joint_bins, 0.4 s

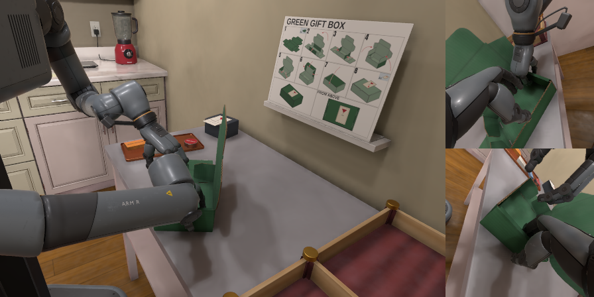R joints 35 43 -59 82 -98 42 111, 499 -43 38, 25 -4 -97, -2 100 -4, 26, tips 17 25 124, 25 68 125, 6 68 125, -14 68 121. L joints 0 29 -48 128 1 -72 31, 415 43 124, 0 -1 -100, -90 44 -1, 53, tips 17 -12 124, 27 -81 125, 6 -81 125, -16 -82 121. Torso joints 760. Base. Camera 559 -601 529, 2 89 -45, 100 0 4

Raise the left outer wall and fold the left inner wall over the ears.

113 138 126 153 77 84 142 69 128 128 128 128 128 128 128 128 128 128 128 128 148 152 156 120 206 130 82 200 128 132 128 128 124 128 128 124 128 128 124 128 128 128 128 128
